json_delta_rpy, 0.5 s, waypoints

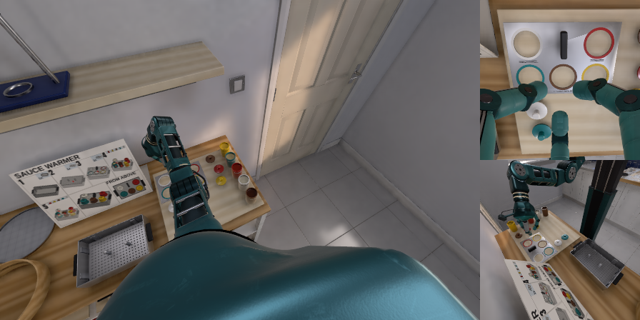R 657 58 1062, 5 -4 -100, -51 -86 1, 31, tips 0 -24 152, 21 12 152, -21 12 153. Base. Camera 95 -32 1721, 52 -26 -82, -45 -89 0

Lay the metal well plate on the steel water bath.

{"arm": {"position": {"x": 11.7, "y": -14.4, "z": 1.2}, "rotation": {"roll": -0.3, "pitch": -0.4, "yaw": 0.1}, "thumb": {"thumb_x": 0.0, "thumb_y": 0.4, "thumb_z": 0.0}, "index": {"index_x": 0.2, "index_y": -0.2, "index_z": 0.0}, "middle": {"middle_x": 0.3, "middle_y": -0.7, "middle_z": 0.0}}}
